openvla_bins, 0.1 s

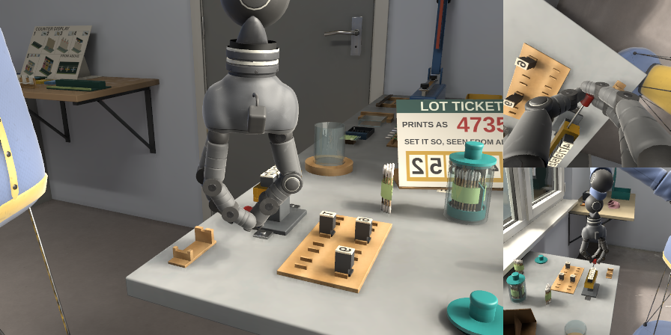R -6 57 600, -4 94 35, -100 -3 -3, 0, tips 0 -14 175, 15 -1 173, -15 19 178. Camera 311, -2 -95 -31

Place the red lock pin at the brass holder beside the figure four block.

128 128 128 128 128 128 7 128 127 128 128 129 128 128 130 128
